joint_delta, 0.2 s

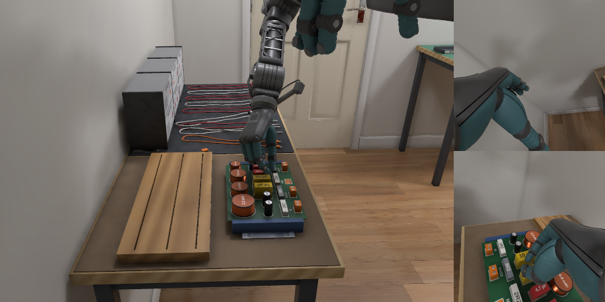R joints -11 61 -44 125 21 -27 45, 294 -141 85, -11 35 -93, 91 41 5, 0, tips 16 36 122, 16 57 123, 6 43 72, -10 40 64. L joints 49 60 -29 135 59 -100 53, 449 242 459, 0 0 -100, -100 0 0, 96, tips 15 12 123, 21 -106 124, 4 -106 125, -13 -107 122. Torso joints 481. Base. Camera 702 497 514, -38 -81 -45, -90 43 -1

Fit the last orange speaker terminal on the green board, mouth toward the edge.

R381487611511413502617501t499494502i499506502m500500502r500500502 L500500499500499499500500 B500500500
